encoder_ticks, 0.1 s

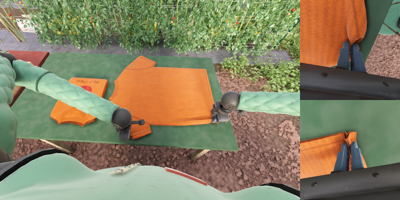R joints 82 62 -123 124 62 -60 -25, 523 -319 14, 0 0 -100, -100 -9 0, 6. L joints 72 49 -123 139 45 -72 17, 363 165 14, 0 0 -100, -100 -9 0, 5. Torso joints 795. Base. Head 8 56. Camera 131 9 741, 55 8 -83, 14 -99 0
2987,2759,648,3461,2750,1360,1768,6,2866,2602,648,3629,2554,1234,2238,5,795,0,0,2048,2140,2684

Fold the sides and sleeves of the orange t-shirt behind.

2985,2758,647,3459,2752,1361,1767,8,2864,2601,647,3628,2549,1233,2240,7,794,0,0,2048,2139,2684
